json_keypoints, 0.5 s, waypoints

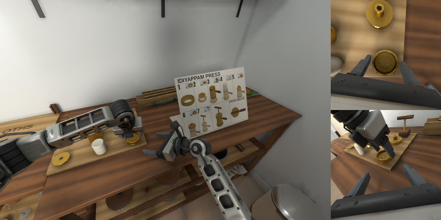R 447 111 54, 31 86 -40, 94 -34 0, 88. L 486 220 43, 33 12 -94, 34 -94 0, 76. Base. Camera 126 12 482, 79 11 -61, 14 -99 0
{"right": {"points": [410.1, 7.6, 102.2, 396.0, 129.1, 53.7, 497.7, 92.8, 53.5]}, "left": {"points": [446.2, 205.3, 155.8, 502.0, 174.3, 43.4, 469.3, 265.0, 43.5]}, "base": [0.0, 0.0, 0.000]}

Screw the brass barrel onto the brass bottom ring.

{"right": {"points": [410.0, 7.6, 102.3, 396.0, 129.2, 53.8, 497.7, 92.9, 53.6]}, "left": {"points": [452.5, 262.4, 199.4, 512.8, 246.8, 86.1, 442.8, 312.8, 80.8]}, "base": [-0.2, 0.0, 0.000]}
